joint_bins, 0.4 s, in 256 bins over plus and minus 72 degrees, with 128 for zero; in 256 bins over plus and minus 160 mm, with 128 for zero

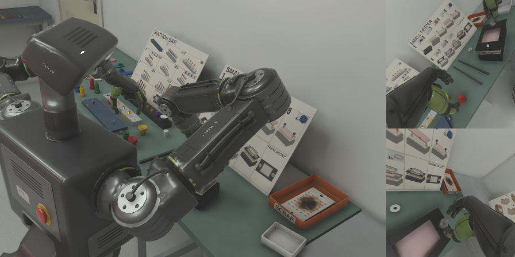R joints 123 14 -114 116 96 -97 151, 397 -88 929, 0 0 -100, 52 -85 0, 31, tips 12 23 124, 24 70 125, 6 68 124, -10 43 57, -22 42 52. L joints 98 80 -80 123 96 -67 8, 404 273 966, 0 0 -100, -80 60 0, 56, tips 15 -13 124, 23 -82 125, 6 -85 125, -10 -40 66, -22 -39 60. Torso joints 320. Base. Camera -315 -624 1563, 66 56 -50, 67 -74 5

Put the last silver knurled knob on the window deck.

140 164 126 154 108 139 83 106 129 127 128 128 129 128 128 129 128 128 127 131 129 127 131 129 97 122 112 136 134 111 110 128 127 128 128 131 128 128 133 128 128 128 128 128 128 128 128 128 128 128
